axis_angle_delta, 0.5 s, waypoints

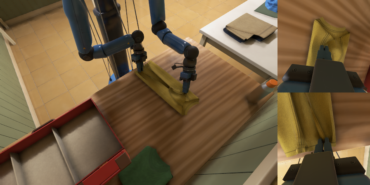R 254 -44 824, 24 -17 -96, 0 -99 17, 9. L 574 43 836, 38 -37 -85, 0 -92 40, 3. Base. Camera 756 -438 1574, -42 30 -86, 65 76 -5

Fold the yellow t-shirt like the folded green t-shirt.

right position: 0.0 -0.1 0.2; rotation: 1.00 -0.04 0.00 3.7; gripper: 2.5
left position: 0.0 -0.1 0.4; rotation: 0.99 0.13 -0.05 5.4; gripper: 2.5
base: 0.0 0.0 0.0
